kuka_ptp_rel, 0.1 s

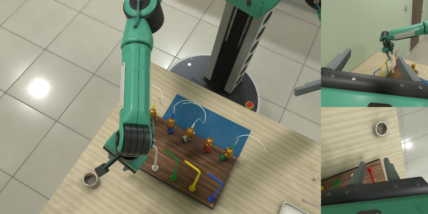R joints 80 -18 -82 22 -118 89 36, 757 66 139, 9 -24 -97, 6 -97 24, 45. L joints -9 42 49 136 97 -61 140, 443 399 435, 83 -56 -7, -54 -75 -39, 110. Torso joints 686. Camera 957 334 1084, -39 -27 -88, -63 77 4

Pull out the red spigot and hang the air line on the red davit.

R: PTP_REL {A1 1.10, A2 1.70, A3 0.33, A4 4.00, A5 0.13, A6 0.57, A7 1.76}
R: GRIP(59.7)
L: PTP_REL {A1 -0.02, A2 -0.05, A3 0.07, A4 -0.05, A5 0.08, A6 -0.05, A7 -0.08}
